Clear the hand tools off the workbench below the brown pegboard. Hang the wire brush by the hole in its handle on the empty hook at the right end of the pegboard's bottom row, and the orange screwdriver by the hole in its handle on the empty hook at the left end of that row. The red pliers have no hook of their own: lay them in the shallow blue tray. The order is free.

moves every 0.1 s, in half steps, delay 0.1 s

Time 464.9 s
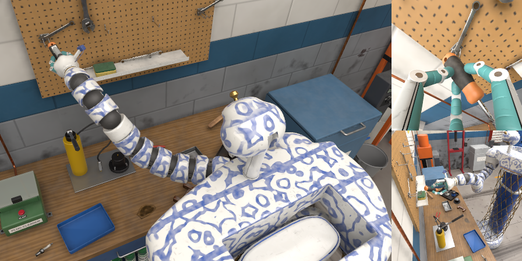C546 R379689530442506581522597509023t500486644i521511645m481510645e462734455

R490492520t501504498
Rt501504498
Rt501503498
Rt501503499
Rt501503499
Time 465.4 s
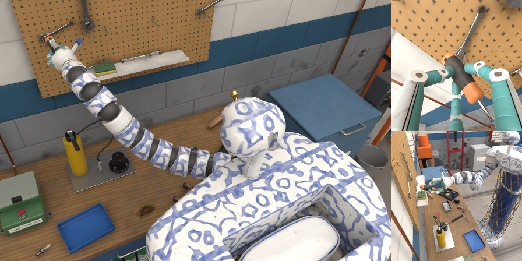C546 R376687534441506581522597510023t500487644i521511645m481510645e462730460

Rt501504499
R502500498498498502500t501504499
R504502501493494503500t501504499
R504506503493492505500t501504499
R501508504t501504498
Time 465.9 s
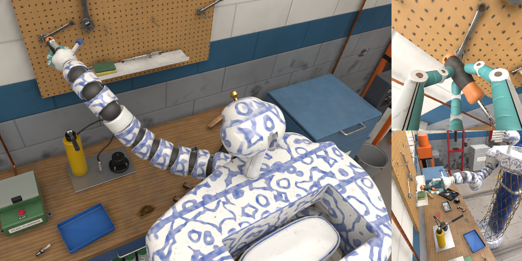C546 R376688535439507579521598507023t500487644i521511645m481510645e463730461

R499510504t501504498
R499508504t501503498
R500508502t501503499
R500508502t501504499
R500510502502500500500t501504499
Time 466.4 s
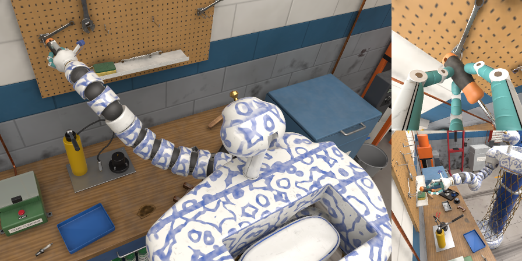C546 R376690536438507578520598507023t500486644i521511645m481510645e464732462

R499510504t501504499
R499510504502500502500t501504498
R499510504504500503500t501504498
R500512502506500503500t501504498
R500512502507500503500t501503499
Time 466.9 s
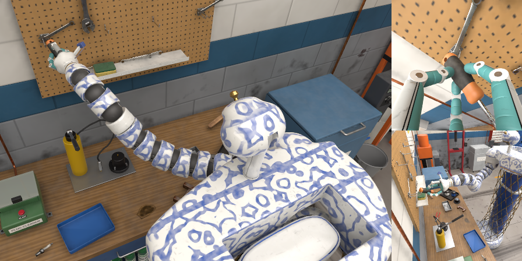C546 R375693537438505578519598509023t500487644i521511645m481510645e464735463

R500512502507500503500t501503499
R498512502507500503500t501503499
R498508500t501504499
Rt501504499
Rt501504498
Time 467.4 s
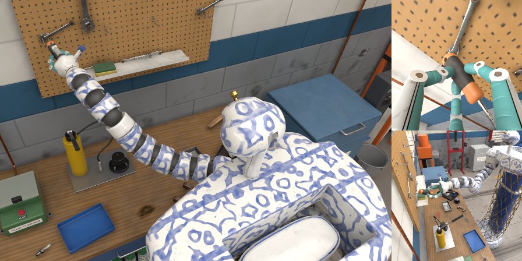C546 R375696538438500578517598513023t500487644i521511645m481510645e464740463

R502498498t501504498
Rt501504498
Rt501503499
Rt501502499i468488479m530492482
Rt500501499i489498496m510498496
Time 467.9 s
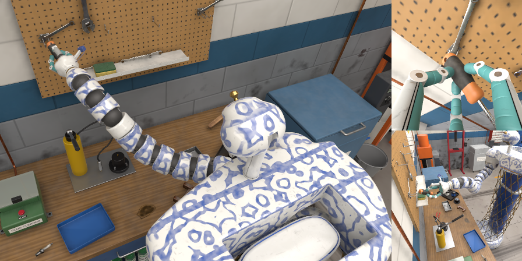C546 R375696538438500578517598513023t500486644i521511645m481510645e464741463

Rt500499500i501501500m499501500
Rt500497500i502502500m498502500
Rt500493501i504502500m496503500
R501498496t500477502i515509500m485510500
Ri514509500
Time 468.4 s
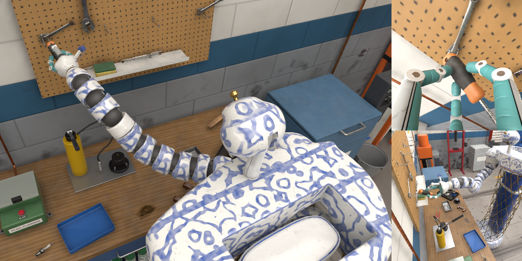C546 R375696538438500578517598513034t500480644i525513646m477512646e464740463

Rt500486501i507505500m492506500
Rt500495500i500501500m498502500
Rt500498501
hold
hold
Rt500499500
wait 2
R503498494
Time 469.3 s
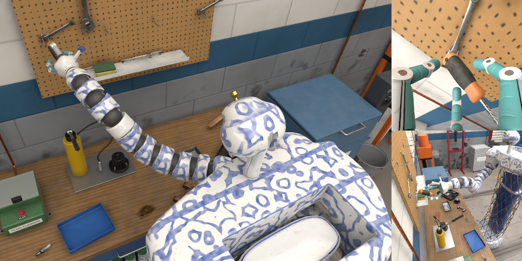C546 R375696538438500578517598513063t500460647i534520646m466520646e464740463

R514498478
R531500457502500500500
R555496427e506540428
R575494407498502502500e508542398
R593492390495502503500
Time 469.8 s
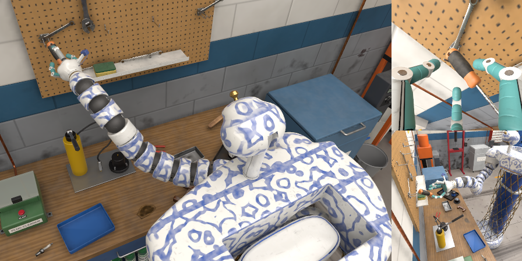C546 R382695528437499578516598514063t500460647i534520646m466520646e465746452

R596494384t500494500i506503501m495503501
R576514394511500496500t500490500i509505501m491505501e516552377
R549532408528496491500
R514544429547494487500
R487550451560492483500
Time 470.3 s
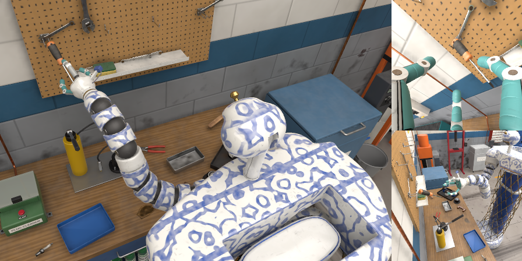C546 R396697508435495576518596522081t500451647i542524647m458524647e468754431

R466552463571492483500
R455558469574492484500
R450562474576494484500
R454566483576496486500
R460568494578498489500
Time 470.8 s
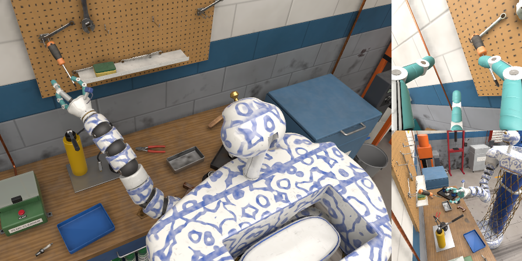C546 R388708501429467563527570566083t500450647i543524647m457525647e475777428

R464576505577500491500
R471570511573498492500e530622650
R479564516562496494500e535602658
R482556511558494493500
R486552509565492492500
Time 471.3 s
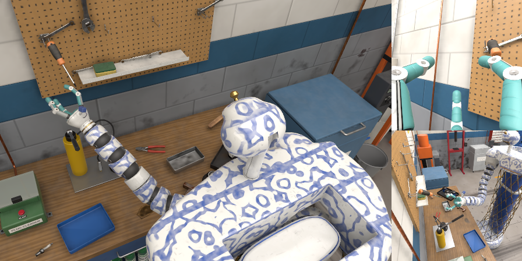C546 R381722501426449544530533590083t500450647i543524647m457525647e479797443

R494552511571488491500
R499554516576486488500
R508556520580482485500
R519564526587478480500
R530574534592476477500
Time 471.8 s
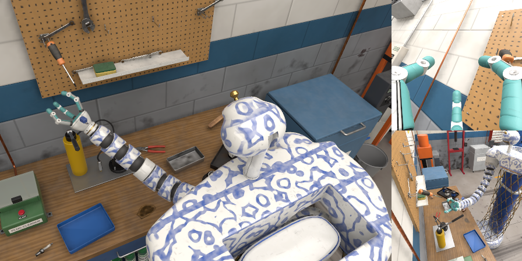C546 R379731502422441518525496597083t500450647i543524647m457525647e487806465

R543580543593474471500e575466651
R552588549590476469500
R554592547582478467500
R543572531562482473500
R527546518536488483500
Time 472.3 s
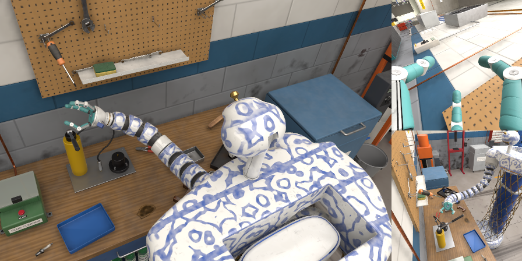C546 R387748510413460473505437578083t500450647i543524647m457525647e501799493

R511518504516492491500
hold
hold
R498500498
hold
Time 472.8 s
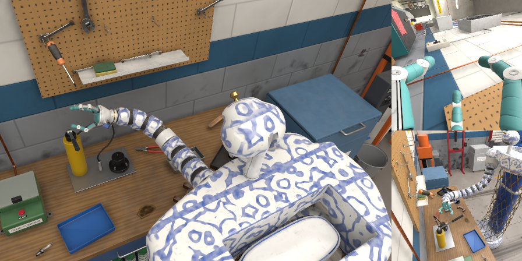C546 R390752511412468465498429570083t500450647i543524647m457525647e504795499

hold
R499500496
R497500495
hold
hold
hold
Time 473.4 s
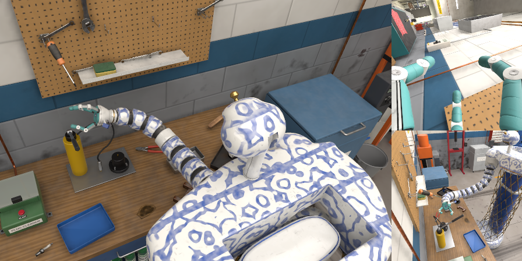C546 R389753511412468465498429570083t500450647i543524647m457525647e504795499

R522526512524496490500
R544554527549490479500
R563576541567484472500
R569584542569480469500
R571588544569478469500
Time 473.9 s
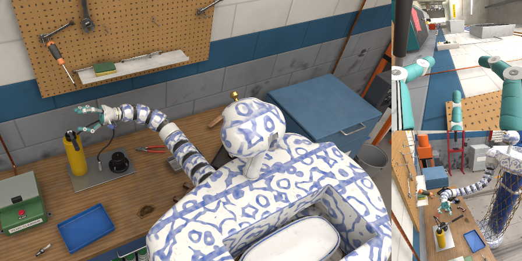C546 R395760515411485456488416553083t500450647i543524647m457525647e507789505

R573590545570478467500
R574594547572476467500
R578594550572474467500
R581596555570470467500
R583598557568468466500
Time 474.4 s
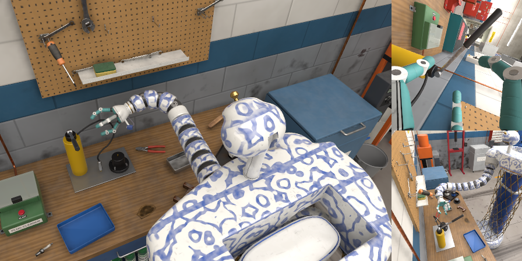C546 R411782525421530446464407502083t500450647i543524647m457525647e512774516

R582596559565466468500
R584598561565462468500
R585602563563460469500
R585606563559458469500
R583608565557458468500e472492497
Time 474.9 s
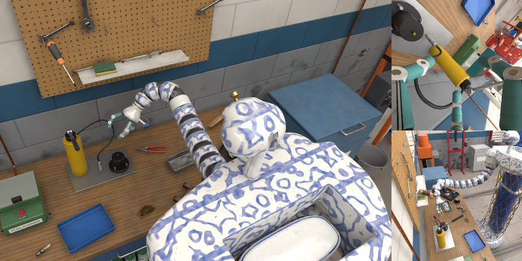C546 R429805538446570454452429449083t500450647i543524647m457525647e512767524

R581608565555456468500e468502488
R579610564553454470500e467514479
R577612566550454471500
R576612568546454472500
R572614569544454474500
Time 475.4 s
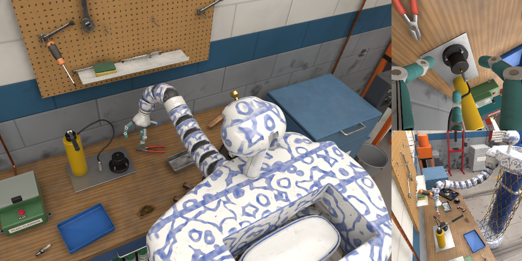C546 R450832556478595477466470411083t500450647i543524647m457525647e507771521

R565612566539456475500
R558608560535460478500
R545588543526470483500
R533564531519478487500
R517534516
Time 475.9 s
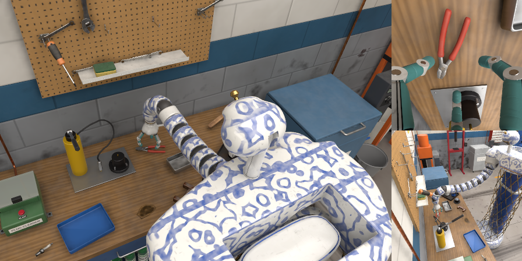C546 R463855569498600496492496400083t500450647i543524647m457525647e504780518

hold
hold
R498500498502500500500
hold
hold
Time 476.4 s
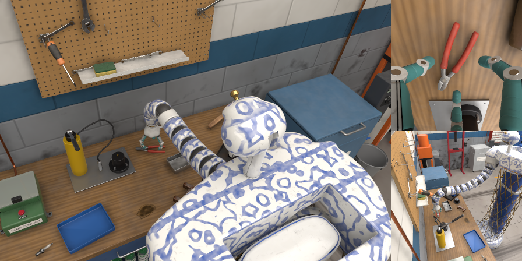C546 R465858571500600500496500400083t500450647i543524647m457525647e503782517

R499516496
R499534496
R501550494
R501552494
R499544496
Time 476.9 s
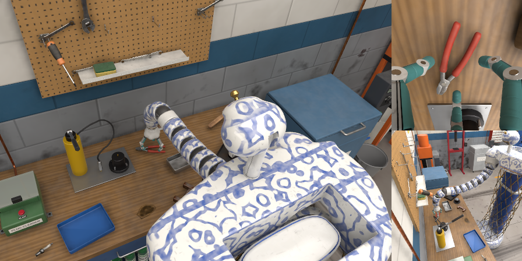C546 R465863571500600500495500400083t500450647i543524647m457525647e503783517

R498532498
R501520496502500500500
hold
hold
hold
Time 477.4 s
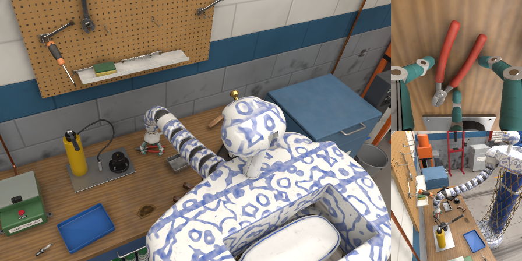C546 R465870570500600500496500400083t500450647i543525647m457525647e503785517

Ri500500499
Rt500505500i496498500m504498500
Ri496498500
Rt500505500i496498500m504497500
Rt500505500i496497500m504497500
Rt500505500i496497500m504497500
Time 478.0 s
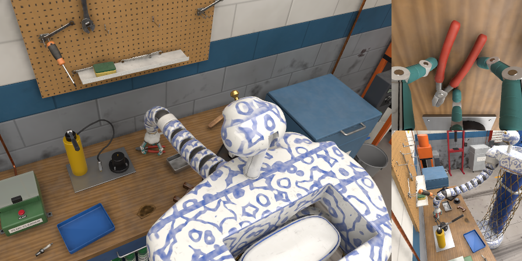C546 R465870570500600500495500400074t500456647i539523647m460523647e503786517

Rt500500499i496497500m505497500
Rt500499500i495498500m505497500
Ri495498500m505497500
Ri495498500m505497500
Ri495497500m505497500
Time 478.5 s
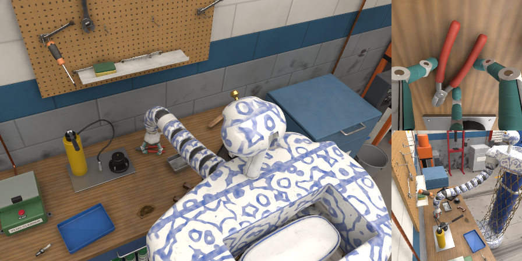C546 R465870570500600500496500400065t500456647i534520647m466519647e503786517

Ri500499500m505497500
Ri499499500m501499500
Rt500510498i489493496m511494496
Rt500518496i478487492m521488492
Rt500524493i473484487m527484486
Rt500524493i480485490m524484488
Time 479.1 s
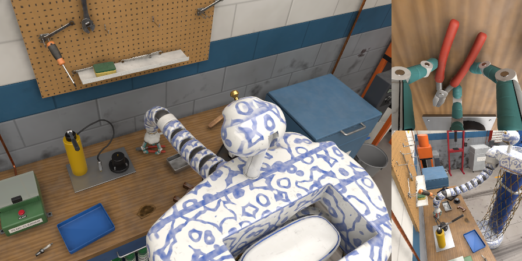C546 R465870570500600500495500400052t500457646i523517644m474517646e503786517

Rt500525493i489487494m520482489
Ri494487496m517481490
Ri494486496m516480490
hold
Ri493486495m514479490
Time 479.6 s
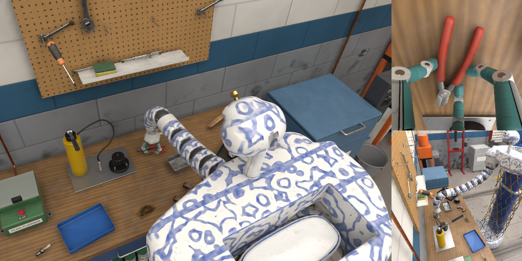C546 R465870570500600501495501400047t500457646i519515643m478518645e503786517

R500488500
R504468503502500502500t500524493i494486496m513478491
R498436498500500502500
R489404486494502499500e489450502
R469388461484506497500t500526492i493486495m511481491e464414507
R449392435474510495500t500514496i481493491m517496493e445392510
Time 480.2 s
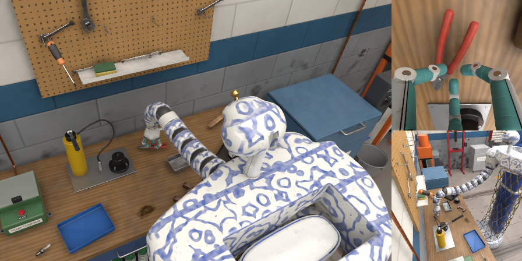C546 R464857569500600498494498400015t500480640i515502640m488497637e503781517

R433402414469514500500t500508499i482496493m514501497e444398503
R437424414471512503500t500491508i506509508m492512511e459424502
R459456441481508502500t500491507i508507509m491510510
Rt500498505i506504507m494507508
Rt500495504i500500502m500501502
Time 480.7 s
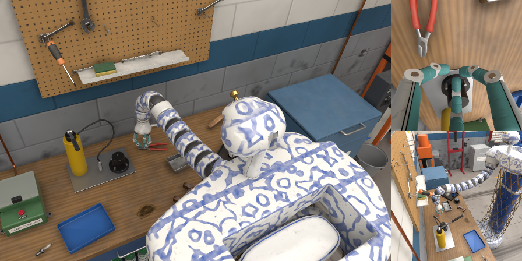C546 R454843555499598483487483402018t500477646i513507645m487507645e496769516

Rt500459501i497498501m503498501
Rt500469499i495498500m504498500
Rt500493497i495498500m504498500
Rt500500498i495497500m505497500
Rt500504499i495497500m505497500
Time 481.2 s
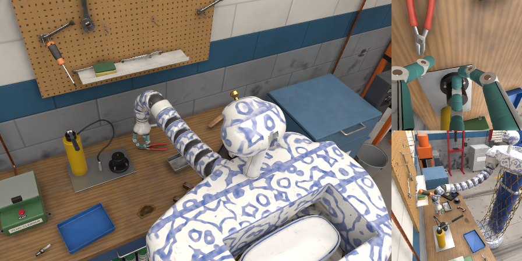C546 R453843555499598481487481403029t500453647i509505647m491505647e496768517

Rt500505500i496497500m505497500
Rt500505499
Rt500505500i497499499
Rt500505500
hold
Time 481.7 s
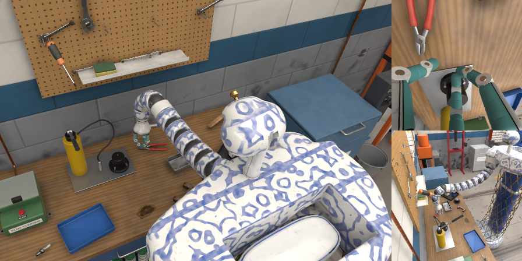C546 R453843555499598481487481403021t500458647i507503648m494503648e496768517

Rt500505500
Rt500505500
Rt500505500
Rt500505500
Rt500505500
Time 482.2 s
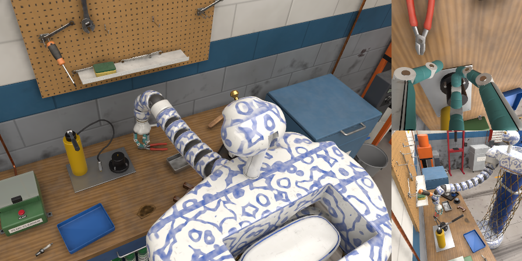C546 R453843555499598481487481403016t500466647i507503648m494503648e496768517

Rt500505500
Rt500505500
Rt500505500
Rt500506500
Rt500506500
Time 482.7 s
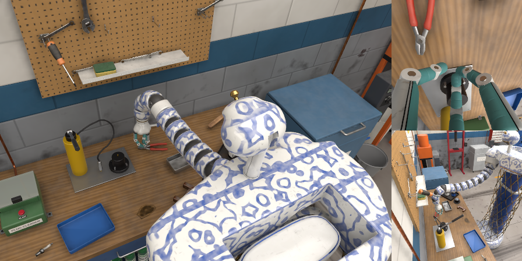C546 R453843555499598481487481403010t500474647i507503648m494503648e496768517

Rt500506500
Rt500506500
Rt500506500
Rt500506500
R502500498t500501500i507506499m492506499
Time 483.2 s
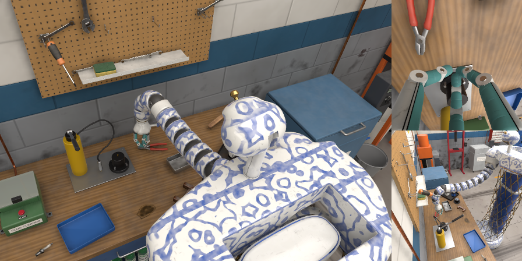C546 R453843555499598481487481403004t500484647i507503648m494503648e496768517

R510504510506498499500t500487500i518512499m482512499e497498495
R522508525510494500500t500474500i527517499m472517499e499496494
R537512542516488499500t500468500i532519500m467519500e502496490
R551516553519484498500t500475499i524514499e508496491
R561526555519482498500t500486499m486508499e521516496
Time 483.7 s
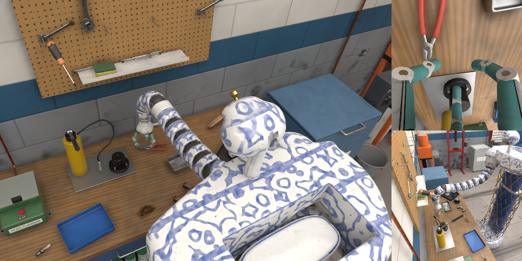C546 R459845562500599489493489401077t500452647i540523647m460523647e497767515

R565536551517482497500e532536504
R561550551513484498500e540546514
R550554548512484502500i501500500e535542517
R537552540510488502500e525534517
R523540527508492502500
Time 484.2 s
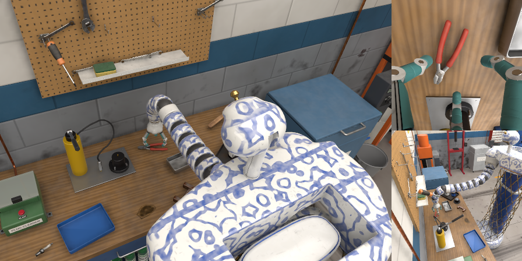C546 R470854573501600498504498400089t500447646i546526646m454526647e502773517

R512524512504496501500
R505510505
hold
hold
hold
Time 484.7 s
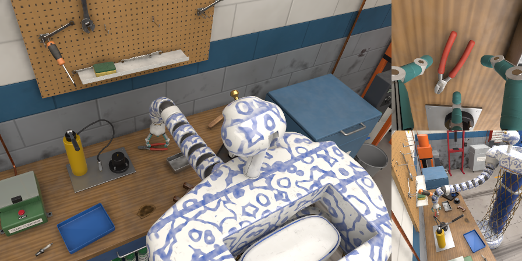C546 R472858576500600500507500400090t500447646i546526646m454527647e505776519

hold
R499518496500498500500
R499538496
R499552496500496500500
R500554498
R499548496502496502500
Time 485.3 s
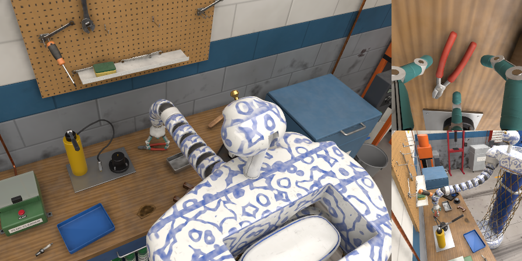C546 R472864575500600500508500400090t500447646i546526646m454527647e504778519

R501538496
R500520498
Re493490505
hold
hold
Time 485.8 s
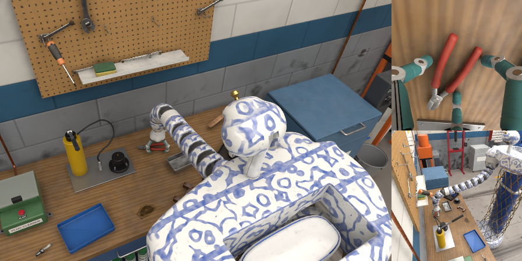C546 R472871575500600500510500400090t500447646i546527646m454527646e504780520

hold
Ri500499501
Rt500505500i495496501m504497500
hold
R498502498t500505500m505497500
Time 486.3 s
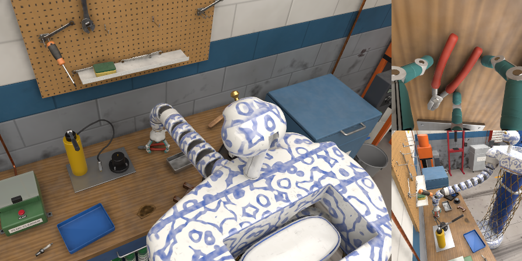C546 R472871575500600500510500400088t500450646i545527646m455526646e503778521

Rt500505500m505497500
Rt500505500
Rt500505500i500499500m504497500
Rt500501500m504497500
Rt500499500m504497500
Rm504497500
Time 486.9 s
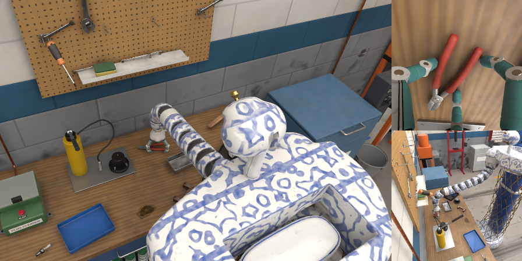C546 R472871575500600500510500400079t500456646i545526646m460523646e503778521

Rm504498501
Rm504498501
Rt500505499i493496500m506497499
Rt500515498i480489498m518490496
Rt500523494i469482493m528483490
Rt500524493i471483492m527482489
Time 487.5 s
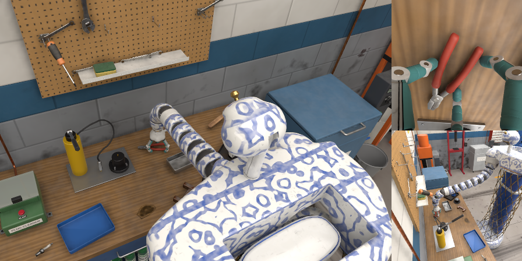C546 R472871575500600500510500400070t500458646i541524646m466521646e503778521

Rt500529490i477482491m523480489
Rt500530490i485482493m515480492
Rt500528492i488481494m512479493
Ri489480494m512478493
Ri489479494m511477492
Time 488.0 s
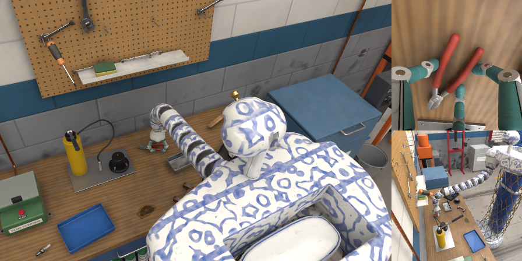C546 R472871575499600500510501400053t500459646i526521644m479520643e504779520

hold
Rt500529491i490480494m509477492
R502500498
R502488498i491480494m508476493
R500474498
R500456498i492480495m507476493
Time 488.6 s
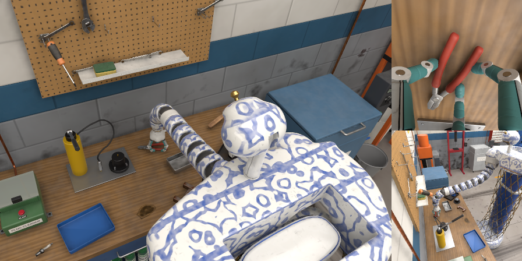C546 R472871575499600500510500400053t500458646i527520644m479519644e504779520

R499446496i494480495
R499448494
R503460496i495480495m506477493
R500472498
Ri496480495m505477493
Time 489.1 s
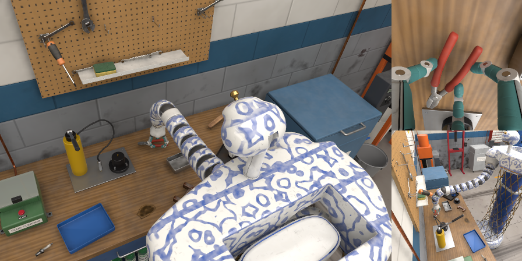C546 R472861576499600501509501400053t500456647i527518645m478517644e505779518

R499494496
hold
R498496498
hold
R496492491498502500500
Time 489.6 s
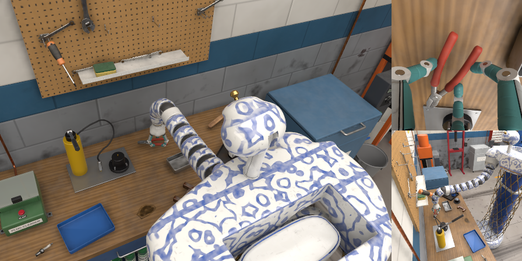C546 R472860575500600500510500400053t500456647i527518645m478517644e505778518

R488480479494504501500i497480495m505478493
R473464462489508504500
R458448443485510505500e477462491
R447436425480510506500e472454484
R438428409478508508500e472454474
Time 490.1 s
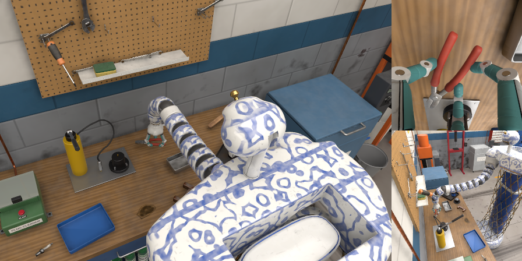C546 R468855570498600495506495400053t500456647i528518645m478517644e504775517

R432428399482506509500e475468461
R425436392486502509500e477484453
R420450387492498509500e479500441
R417468384498494510500e480516435
R417482380502488509500e483526429
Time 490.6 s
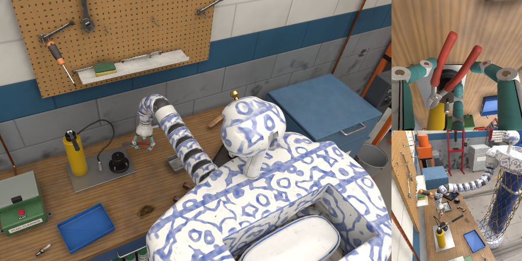C546 R453841549491598484503484401053t500456647i528517645m478516644e499770508

R416488378506484509500e485534432
R421496374511482506500e485540430
R423496373513480505500e487540430
R428500368516478503500e481540429
R430498366518474503500e480536427
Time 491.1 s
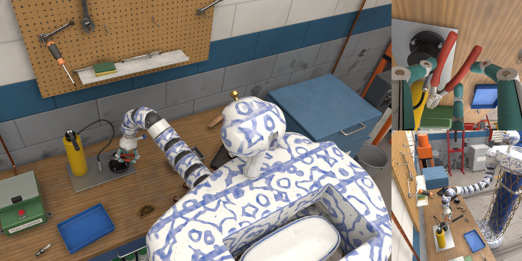C546 R435839523488599488514490402053t500456647i528517645m478516644e496778492

R439502364518474503500e480536427
R443502363520474504500e478534422
R448502361520476504500
R452506358522476502500
R455506357520478502500
